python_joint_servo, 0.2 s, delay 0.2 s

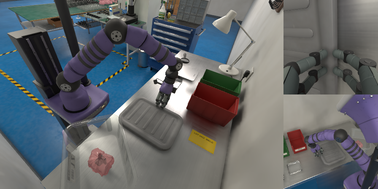R joints -39 40 1 85 -19 69 -42, 500 264 31, 3 -36 -93, 1 93 -36, 8, tips 18 -13 146, 18 11 145, -18 11 145, -18 -15 147. Torso joints 510. Camera 661 -264 623, -36 63 -69, 83 55 7
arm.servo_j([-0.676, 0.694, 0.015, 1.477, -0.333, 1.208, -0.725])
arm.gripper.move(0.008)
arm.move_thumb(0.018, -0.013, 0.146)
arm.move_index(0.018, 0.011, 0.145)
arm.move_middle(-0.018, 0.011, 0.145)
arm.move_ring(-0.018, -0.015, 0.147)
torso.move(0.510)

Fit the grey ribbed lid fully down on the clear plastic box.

arm.servo_j([-0.679, 0.682, 0.015, 1.464, -0.335, 1.235, -0.729])
arm.gripper.move(0.000)
arm.move_thumb(0.018, 0.019, 0.125)
arm.move_index(0.018, -0.031, 0.114)
arm.move_middle(-0.018, -0.032, 0.114)
arm.move_ring(-0.018, 0.031, 0.113)
